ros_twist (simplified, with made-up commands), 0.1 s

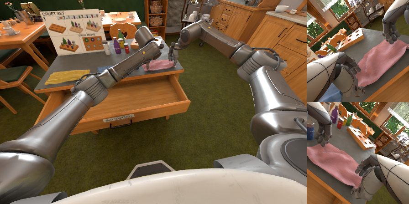R 786 -266 852, 0 -1 -100, 99 13 0, 47, tips 13 19 134, 25 83 135, 7 83 136, -11 83 132. L 773 -82 853, 0 0 -100, -100 3 0, 47, tips 13 -19 134, 25 -82 136, 7 -82 135, -11 -83 131. Base. Camera 131 -15 1253, 61 -10 -79, -17 -99 0

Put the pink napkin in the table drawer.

right_twist: {linear: {x: -0.004, y: 0.001, z: -0.040}, angular: {x: 0.04, y: -0.05, z: 0.00}}
right_gripper: {position: 0.045}
right_thumb: {thumb_x: 0.001, thumb_y: 0.026, thumb_z: 0.000}
right_index: {index_x: 0.000, index_y: -0.014, index_z: -0.003}
right_middle: {middle_x: 0.000, middle_y: -0.016, middle_z: 0.000}
right_ring: {ring_x: 0.000, ring_y: -0.009, ring_z: 0.000}
left_twist: {linear: {x: -0.008, y: 0.002, z: -0.040}, angular: {x: 0.00, y: -0.04, z: 0.00}}
left_gripper: {position: 0.044}
left_thumb: {thumb_x: -0.004, thumb_y: -0.038, thumb_z: -0.001}
left_index: {index_x: 0.000, index_y: 0.026, index_z: 0.000}
left_middle: {middle_x: 0.000, middle_y: 0.000, middle_z: 0.000}
left_ring: {ring_x: 0.000, ring_y: 0.010, ring_z: 0.000}
cmd_vel: {linear: {x: 0.000, y: 0.000}, angular: {z: 0.00}}
